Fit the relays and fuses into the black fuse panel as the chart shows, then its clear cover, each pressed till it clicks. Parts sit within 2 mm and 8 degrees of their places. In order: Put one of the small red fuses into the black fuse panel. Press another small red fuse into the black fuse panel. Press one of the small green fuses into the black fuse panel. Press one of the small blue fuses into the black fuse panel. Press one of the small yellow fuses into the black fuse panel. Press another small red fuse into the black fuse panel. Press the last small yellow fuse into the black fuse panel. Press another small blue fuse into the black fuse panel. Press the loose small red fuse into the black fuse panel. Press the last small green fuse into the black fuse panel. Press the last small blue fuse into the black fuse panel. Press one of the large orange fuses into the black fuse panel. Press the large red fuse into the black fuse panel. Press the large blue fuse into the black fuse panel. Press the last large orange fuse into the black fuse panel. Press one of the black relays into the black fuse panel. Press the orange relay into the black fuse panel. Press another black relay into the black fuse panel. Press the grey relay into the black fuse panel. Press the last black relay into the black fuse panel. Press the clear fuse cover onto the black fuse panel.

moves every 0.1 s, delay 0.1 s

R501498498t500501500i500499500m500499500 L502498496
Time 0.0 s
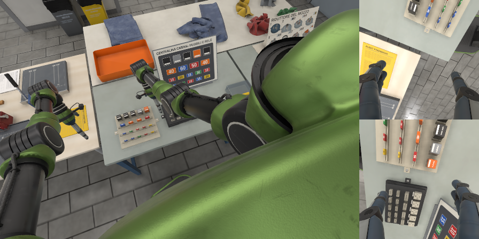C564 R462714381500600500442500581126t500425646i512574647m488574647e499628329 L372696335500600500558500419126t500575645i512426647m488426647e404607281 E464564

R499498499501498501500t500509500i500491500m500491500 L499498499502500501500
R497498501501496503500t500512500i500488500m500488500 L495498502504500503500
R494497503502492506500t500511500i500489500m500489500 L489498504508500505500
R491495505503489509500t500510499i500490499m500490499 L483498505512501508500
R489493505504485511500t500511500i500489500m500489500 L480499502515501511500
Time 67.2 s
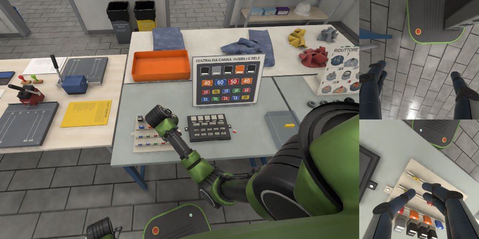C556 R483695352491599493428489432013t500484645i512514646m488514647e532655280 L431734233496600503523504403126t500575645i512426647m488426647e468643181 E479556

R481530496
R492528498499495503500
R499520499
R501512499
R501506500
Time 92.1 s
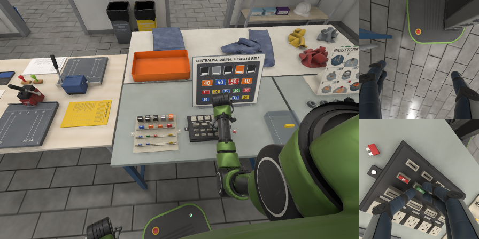C556 R552702372488597481432478430014t500484645i512515647m488514647e547655285 L431734233496600503523504403126t500575645i512426647m488426647e468643181 E479556

R500496498507498501500t500501500
R499495498510497502500
R499493497509497501500
R499492498
R500493499502499500500
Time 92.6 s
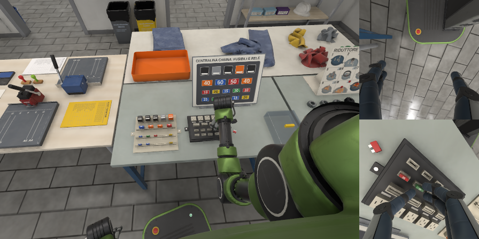C556 R552700372487599489435483426013t500484645i512514647m488515647e547656280 L431734233496600503523504403126t500575645i512426647m488426647e468643181 E479556

hold
R500498500
hold
hold
hold
R500499499
R499499499
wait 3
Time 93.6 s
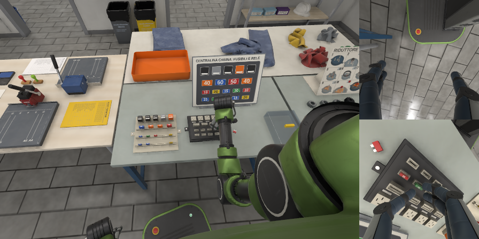C556 R551699372487599490435484426013t500484645i512514647m488515647e547656279 L431734233496600503523504403126t500575645i512426647m488426647e468643181 E479556

Rt500505500i500495500m500495500
hold
Rt500505500i500495500m500495500
Rt500505500i500495500m500494500
Rt500505500i500495500m500495500
Rt500505500i500495500m500495500
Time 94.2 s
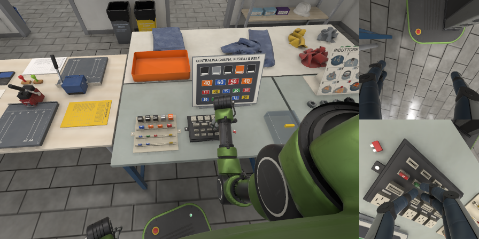C556 R551699372487599490435484426002t500490645i512509647m488509647e547656279 L431734233496600503523504403126t500575645i512426647m488426647e468643181 E479556

R500500499t500507496i500494497m500494497
R500502499t500517491i500486493m500486493
R500504499t500517490i500486493m500486493
R500505499m500487494
R500507499t500516491i500486493m500488494
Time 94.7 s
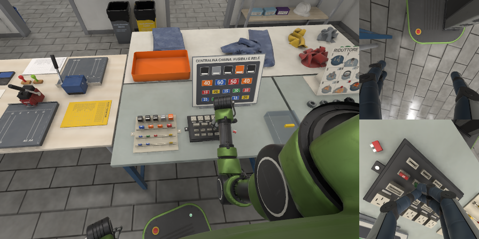C556 R552699372487599490435484426000t500497644i512504646m488502645e547656279 L431734233496600503523504403126t500575645i512426647m488426647e468643181 E479556

R500509498t500517491i500485493m500488494
R500510498i500484492m500487493
R500511498t500517490
R499511498
Rt500518489i500482491m500485492
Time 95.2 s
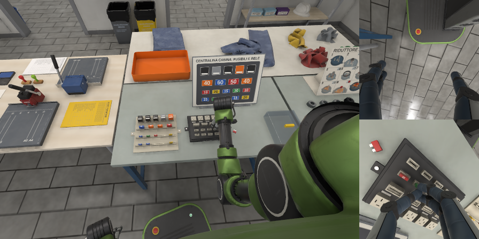C556 R552701372487599490435484426000t500498643i512505646m488502645e547656279 L431734234496600503523504403126t500575645i512426647m488426647e468643181 E479556

hold
R499508498t500520488i500480490
Rm500484492
hold
Rt500521487i500479489m500483491
R499506498t500518489i500482491m500487492
R499503498t500505496i500493496m500498497
R499501498t500491502i500505500m500510501
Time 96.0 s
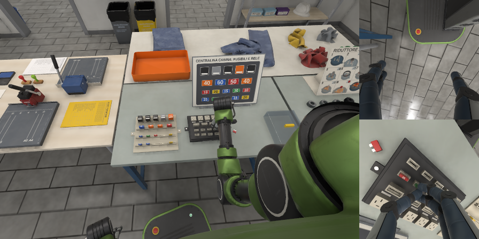C556 R552701372487599490435484425000t500498643i512506646m488501645e547656280 L431734234496600503523504403126t500575645i512426647m488426647e468643181 E479556

R499499498t500487503i500509501m500513502
R499495499t500486504i500511502
R500490499t500489502i500509501
R499485499t500497500i500503500
R497482498
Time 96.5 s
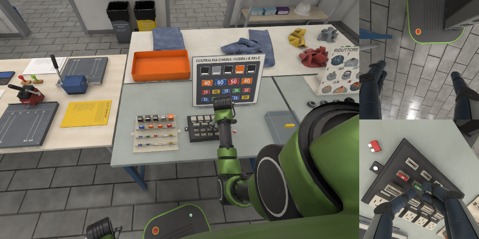C556 R551700371487599490435484426013t500484646i512515647m488513647e547656279 L431734233496600503523504403126t500575645i512426647m488426647e468643181 E479556

R488483496i500499500
R476487494t500501500
R462492491
R451496488
R443498486
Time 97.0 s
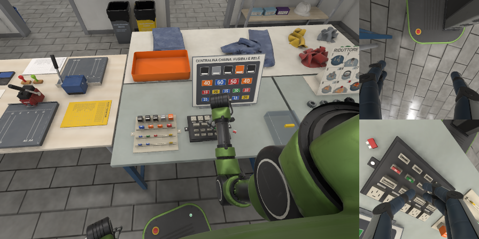C556 R545694370487599490435484426014t500484645i512515647m488514647e545656278 L431734233496600503523504403126t500575645i512426647m488426647e468643181 E479556

R438499485
R435500484
R434500484
R435500484
R435499484500500501500
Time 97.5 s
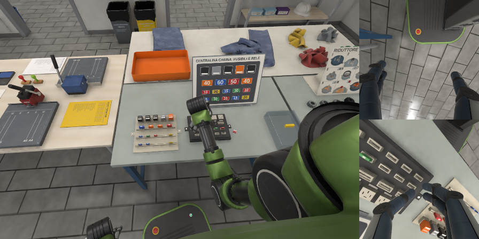C556 R523694365488599490435484426013t500484645i512515647m488514647e542656277 L431734233496600503523504403126t500575645i512426647m488426647e468643181 E479556

R435499484
R434499484
R434500484
R434500484
R435500484
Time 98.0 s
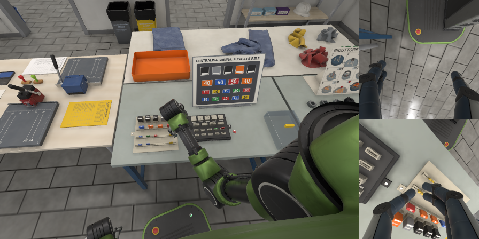C556 R493694358487599491435485426013t500484645i512515647m488514647e535655280 L431734233496600503523504403126t500575645i512426647m488426647e468643181 E479556

R435499484
R436500484
R437502484
R446510486
R460520489
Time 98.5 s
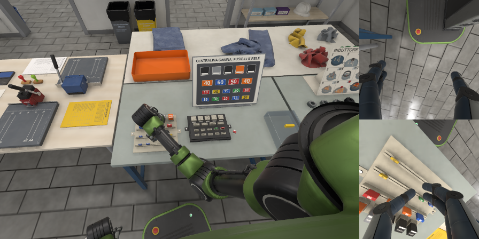C556 R466694352487599491435484426013t500484645i512515647m488514647e523651286 L431734233496600503523504403126t500575645i512426647m488426647e469643181 E479556

R477527493
R489528497
R497523499
R500515499
R501508499
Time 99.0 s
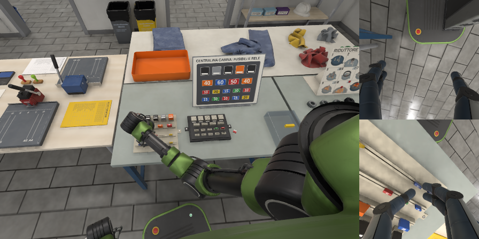C556 R456703350487599490435484426013t500484645i512515647m488514647e517649287 L431734233496600503523504403126t500575645i512426647m488426647e469643181 E479556

hold
hold
hold
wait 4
R502499499
hold
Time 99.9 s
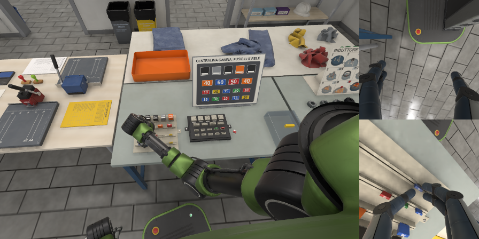C556 R455706350487599490435484426013t500484645i512515647m488514647e518649287 L431734233496600503523504403126t500575645i512426647m488426647e469643181 E479556

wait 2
Rm500499500
Rt500505500i500495500m500495500
hold
Rt500505500i500495500m500495500
Rt500505500i500495500m500494500
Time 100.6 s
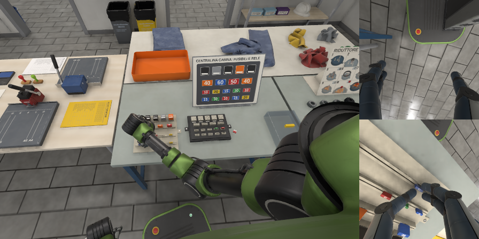C556 R456706350487599490435484426007t500487645i512512647m488511647e518649287 L431734233496600503523504403126t500575645i512426647m488426647e469643181 E479556

Rt500505500i500495500m500494500
Rt500505500i500495500
R500497500t500503498i500497498m500498498
R500493500t500508495i500492496m500494496
R501485500t500513492i500488493m500491494
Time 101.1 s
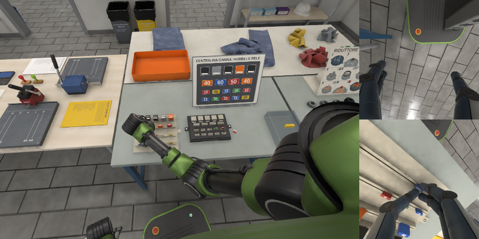C556 R456706350487599490435484426000t500492646i512508647m488504647e518649287 L431734233496600503523504403126t500575645i512426647m488426647e469643181 E479556

R502477500t500513493
R510472501i500488494
R521471504499500500500t500511495
R537477508498501500500
R550486512m500493497
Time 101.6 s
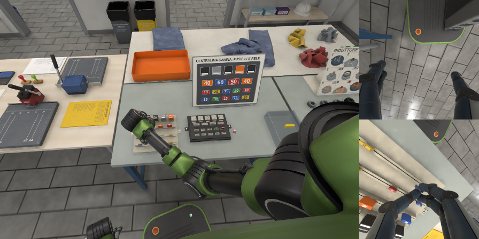C556 R458697350487599490435484426000t500495643i512508646m488501644e519650287 L431734233496600503523504403126t500575645i512426647m488426647e469643181 E479556

R559493514498501500500i500487495
R563498515
R564499515498500500500
R564500515498500500500
R564499515498501500500
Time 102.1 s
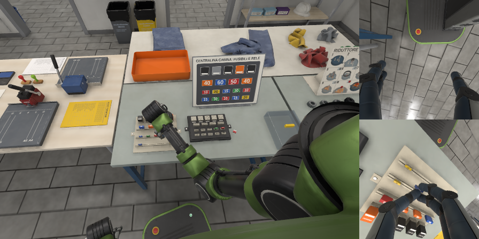C556 R478694355486598488434482427000t500494644i512507646m488501644e529653284 L431734233496600503523504403126t500575645i512426647m488426647e468643181 E479556

R564500515
R564499515499501499500
R564500514498500499500
R564499515498501499500
R564500515
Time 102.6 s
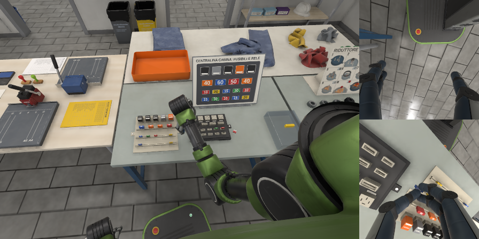C556 R507694362486598485434479428000t500494644i512507646m488501644e538655282 L431734233496600503523504403126t500575645i512426647m488426647e468643181 E479556

R563500515499501500500
R562500515499500500500i500487493
R558501513498500500500
R551503512498501499500
R539508509
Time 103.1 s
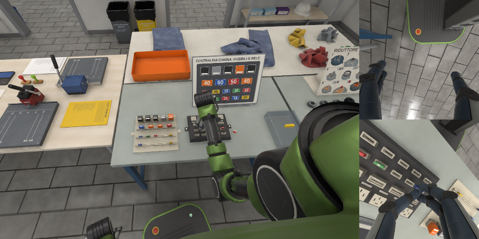C556 R532694369485597482433477429000t500494644i512507646m488501644e543655283 L431734233496600503523504403126t500575645i512426647m488426647e468643181 E479556

R525514505
R513515502
R505512500
hold
hold
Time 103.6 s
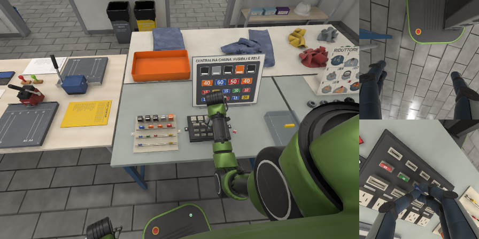C556 R543699371486597481433476430000t500494644i512507646m488501644e545655284 L431734233496600503523504403126t500575645i512426647m488426647e468643181 E479556

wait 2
R500500499
Rt500514493i500483492m500491496
R499501499t500521488i500478488m500485492
R499501499501499500500t500522487i500477487m500484491
R499502499
